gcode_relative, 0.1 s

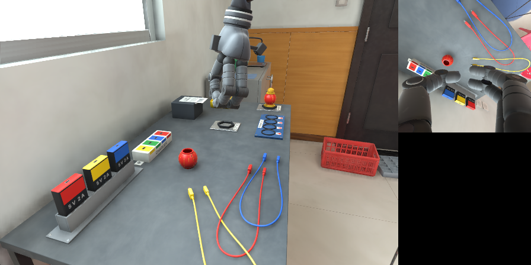R 602 -124 212, 19 10 -98, -57 82 -3, 15, tips 0 -20 158, 15 18 160, -15 18 160. Base. Camera 456 441 397, 31 -86 -40, -95 -32 -3

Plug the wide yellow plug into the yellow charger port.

G91 G1 X0.9 Y12.6 Z-4.9 A-2.4 B0.6 C6.2 S15.3
